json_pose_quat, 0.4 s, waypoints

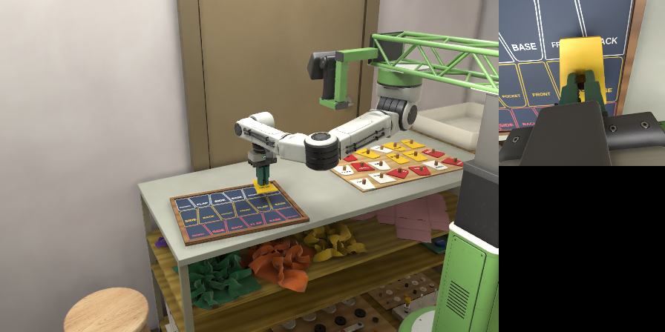R 564 387 78, 0 -1 -100, 0 -100 1, 12. Base. Camera -736 1030 762, 84 -38 -39, -42 -91 -3
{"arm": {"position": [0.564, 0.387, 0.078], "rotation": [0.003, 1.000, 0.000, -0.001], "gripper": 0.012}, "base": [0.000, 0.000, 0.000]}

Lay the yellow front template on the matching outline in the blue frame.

{"arm": {"position": [0.531, 0.469, 0.060], "rotation": [0.001, 1.000, 0.000, -0.001], "gripper": 0.000}}
